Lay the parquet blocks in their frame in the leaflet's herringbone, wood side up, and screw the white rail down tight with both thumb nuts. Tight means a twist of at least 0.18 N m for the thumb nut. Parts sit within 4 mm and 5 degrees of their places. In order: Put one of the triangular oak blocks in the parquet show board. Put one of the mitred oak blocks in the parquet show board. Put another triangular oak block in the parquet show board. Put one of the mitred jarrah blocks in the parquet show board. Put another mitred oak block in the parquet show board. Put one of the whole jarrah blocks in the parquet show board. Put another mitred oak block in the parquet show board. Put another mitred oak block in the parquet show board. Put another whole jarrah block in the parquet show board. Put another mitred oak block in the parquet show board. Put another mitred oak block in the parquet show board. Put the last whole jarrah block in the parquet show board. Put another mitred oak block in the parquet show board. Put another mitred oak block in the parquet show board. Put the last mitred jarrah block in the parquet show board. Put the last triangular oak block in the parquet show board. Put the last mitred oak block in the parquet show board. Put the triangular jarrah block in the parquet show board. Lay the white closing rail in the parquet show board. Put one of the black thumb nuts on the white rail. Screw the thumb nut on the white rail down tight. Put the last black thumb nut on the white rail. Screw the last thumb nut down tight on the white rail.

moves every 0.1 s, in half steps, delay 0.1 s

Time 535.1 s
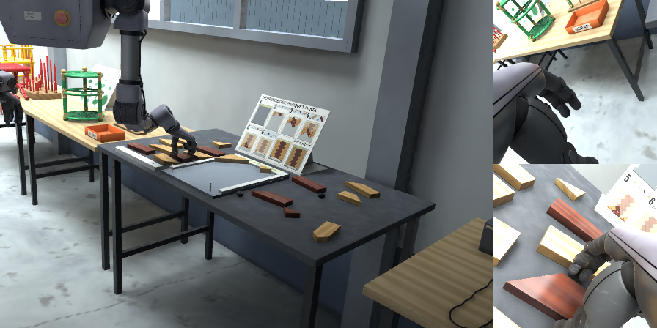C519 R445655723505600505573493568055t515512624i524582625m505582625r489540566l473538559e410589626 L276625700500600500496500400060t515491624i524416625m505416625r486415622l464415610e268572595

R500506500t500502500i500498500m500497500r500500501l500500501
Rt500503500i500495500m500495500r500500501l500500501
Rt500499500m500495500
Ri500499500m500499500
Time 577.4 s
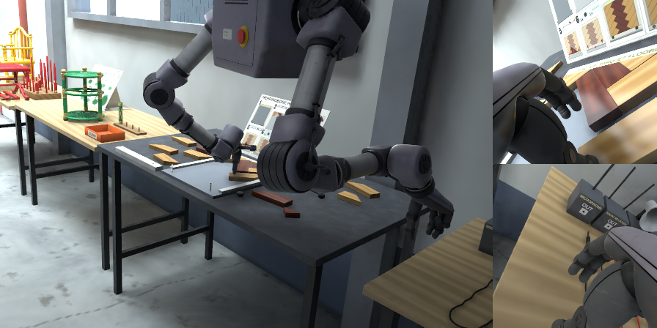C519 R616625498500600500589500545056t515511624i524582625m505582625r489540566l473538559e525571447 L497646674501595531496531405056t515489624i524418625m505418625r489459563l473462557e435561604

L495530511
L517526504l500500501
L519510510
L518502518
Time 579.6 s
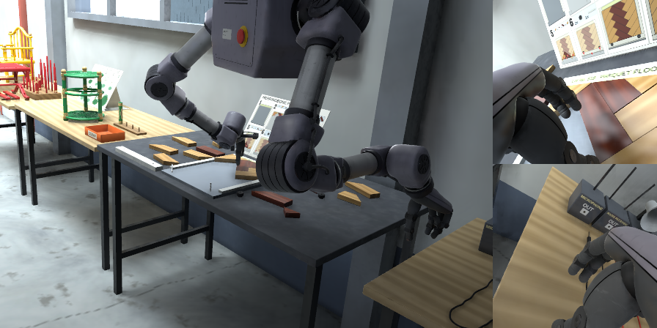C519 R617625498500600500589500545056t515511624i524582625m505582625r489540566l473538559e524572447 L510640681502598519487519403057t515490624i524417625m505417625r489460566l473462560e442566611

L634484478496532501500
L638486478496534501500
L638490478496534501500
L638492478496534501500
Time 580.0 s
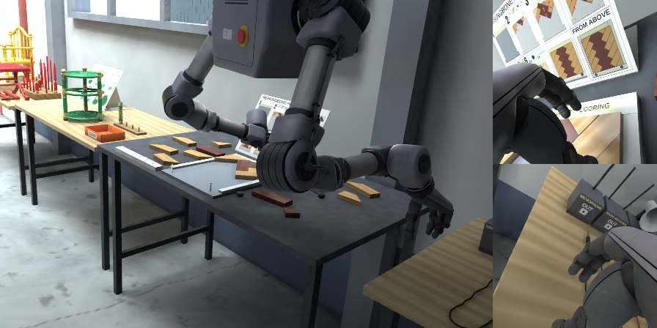C519 R617624498500600500589500545056t515511624i524582625m505582625r489540566l473538559e524572447 L539637676506599515464516408057t515489624i524417625m505417625r489460566l473462560e462580604

L634494478496532503500
L639496480496534503500
L640500478496534503500
L638502478498534500500
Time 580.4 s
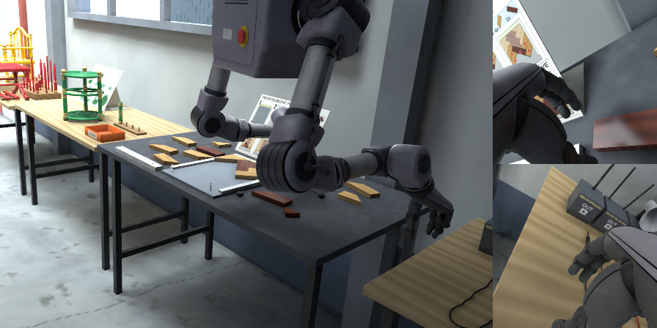C519 R617624498500600500589500545056t515511624i524582625m505582625r489540566l473538559e524572447 L569637671508599511443513419057t515489624i524417625m505417625r489460566l473462560e488588600

L636504478496534501500
L636506478496534503500
L637508480498532502500
L636512478498532502500
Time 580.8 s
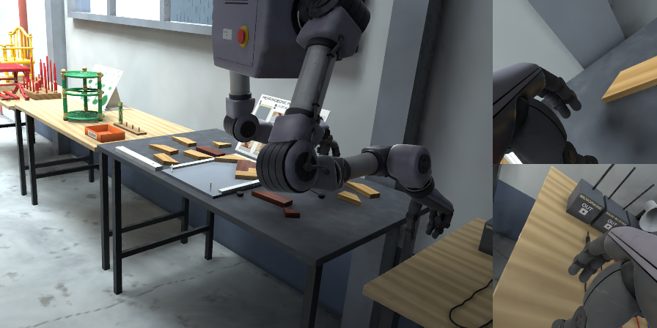C519 R617624498500600500589500545056t515511624i524582625m505582625r489540566l473538559e524572447 L599638666508599506424510435057t515489624i524417625m505417625r489460566l473462560e514587601

L622514480498530502500
L603512484498526502500
L575510488498518502500
L547506492498512500500
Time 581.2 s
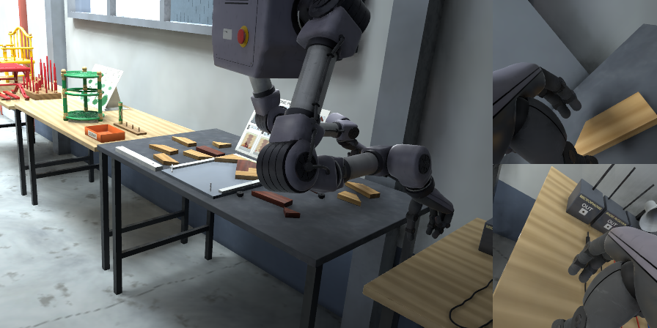C519 R617624498500600500589500545056t515511624i524582625m505582625r489540566l473538559e524572447 L624640662507600504412508452057t515489624i524417625m505417625r489460566l473462560e534580605

L522506495
hold
hold
hold
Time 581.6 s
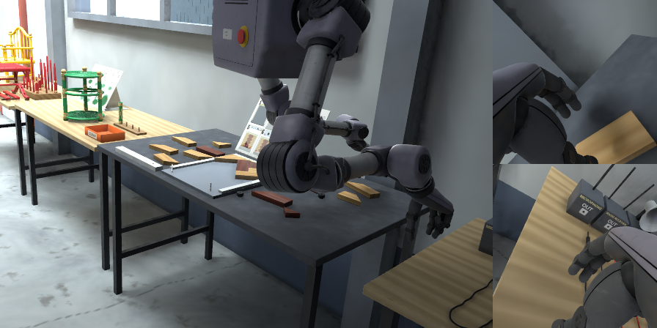C519 R617624498500600500589500545056t515511624i524582625m505582625r489540566l473538559e524571447 L628641661507600503411507456057t515489624i524417625m505417625r489460566l473462560e537578606

hold
hold
L498500502
hold
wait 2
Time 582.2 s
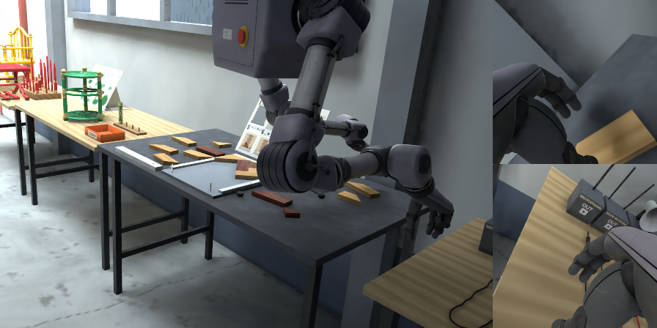C519 R617624498500600500589500545056t515511624i524582625m505582625r489540566l473538559e524571447 L628641661507600503411508455057t515489624i524417625m505417625r489460566l473462560e537579606

L500522498502500502500
L497544496
L499550494
L498546498500502500500
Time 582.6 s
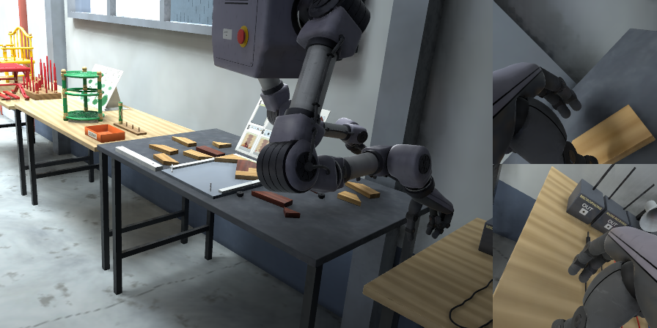C519 R617624498500600500589500545056t515511624i524582625m505582625r489540566l473538559e524571447 L628647661506600503411507456057t515489624i524417625m505417625r489460566l473462560e539578607

L500538500
L500532500500500500500t500498500i500502500m500502500
L500522498t500497500m500501500
L500514500t500492499i500504500m500504499r500500499l500500498
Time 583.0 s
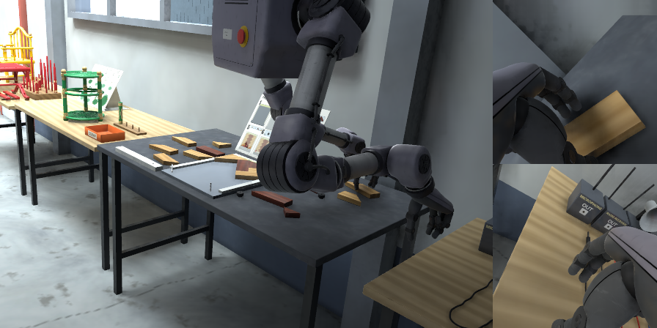C519 R617624498500600500589500545056t515511624i524582625m505582625r489540566l473538559e524571447 L628655661506600503410507456055t515488624i524418625m505418625r489460566l473462560e541576609

Lt500498500i500502500m500503500r500500501l500501500
L500502500t500496500i500505500m500505500r500500501l500500501
Lt500502500i500505500m500504500l500500501
Li500501500m500500501
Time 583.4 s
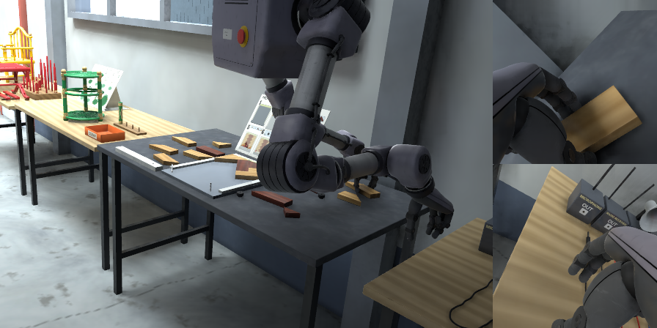C519 R617624498500600500589500545056t515511624i524582625m505582625r489540566l473538559e524571447 L628656661506600503410507456047t515484624i523422625m505422625r489460566l473463560e542575609

Lt501493500i500501500m500502500r500500499l500500499
Lt501485498i500505499m500506498r500500497l500500497
Lt501480497i499509499m500509497
Lt501482497r500500497l500500497
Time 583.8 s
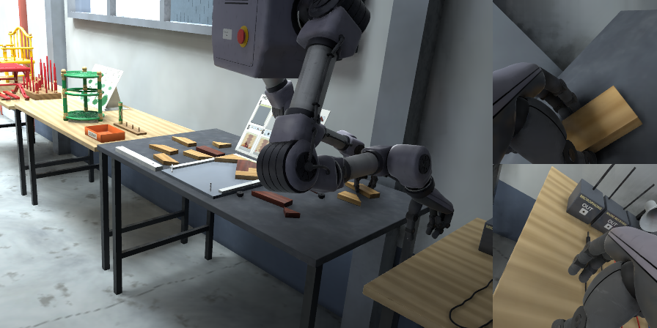C519 R617624498500600500589500545056t515511624i524582625m505582625r489540566l473538559e524571447 L628656661506600503410507456045t515483624i523423625m505423625r489460564l473463558e542575609

L500490500t501481497i499510499m500510498r500500497
L500478500r500500497l500500498
L500460500r500500497l500500498
L496448501500498500500
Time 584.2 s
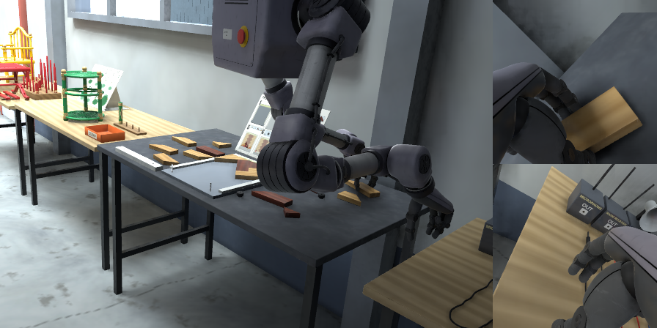C519 R617624498500600500589500545056t515511624i524582625m505582625r489540566l473538559e524571447 L627653661506600503410507456044t514483624i523424625m505424625r489460561l473463555e540577607

L470456504500490500500t502481496r500499497l500499498
L436470506500478500500
L400476507500466500500
L380476510500458500500i499510498r500499498l500499498
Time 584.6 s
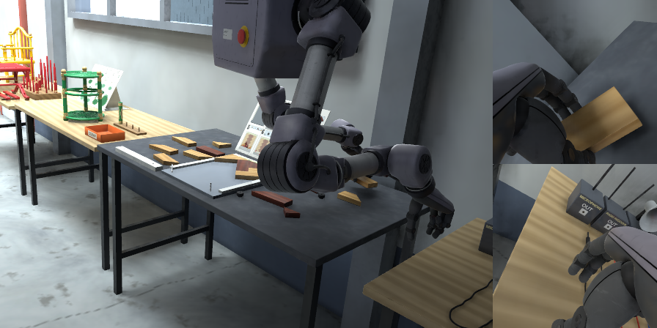C519 R617624498500600500589500545056t515511624i524582625m505582625r489540566l473538559e525571447 L618644661506600504416507446044t514483624i523424626m505424625r488459557l473462553e526584601

L374480510500454500500
L372484511500454502500
L368492511500454502500
L372500511500454500500
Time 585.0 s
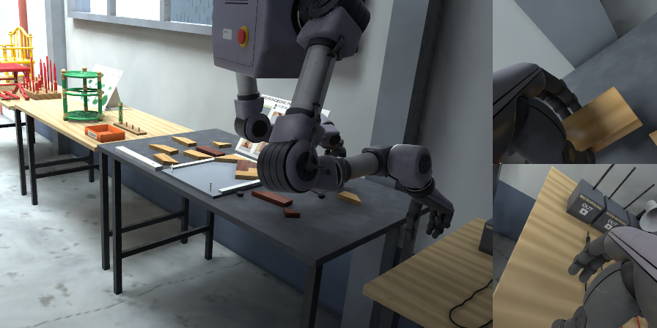C519 R617624498500600500589500545056t515511624i524582625m505582625r489540566l473538559e525571447 L591640664504600506438507422044t514483624i523424625m505424625r488458556l472461551e505589595

L384504509500458500500
L398508509500464502500
L426508508500472502500
L452506504500482502500
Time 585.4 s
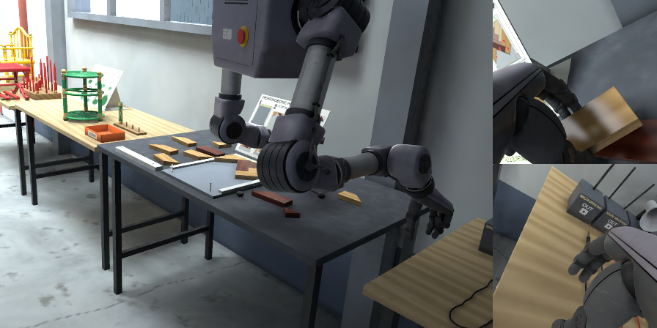C519 R617624498500600500589500545056t515511624i524582625m505582625r489540566l473538559e525571447 L567641666503600507463507407044t514483624i523424625m505424625r488458556l472461551e489589593

L478504503500492502500
L492502501
hold
hold
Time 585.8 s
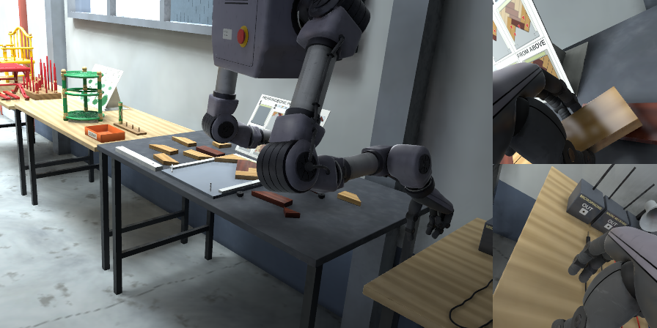C519 R617624498500600500589500545056t515511624i524582625m505582625r489540566l473538559e524571447 L563642666502600507469507405044t514483624i523424625m505424625r488458556l472461551e487588593

hold
hold
hold
L502500500
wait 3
Lt503480497m500509498r500499500l500499500 B499504503
B496513511
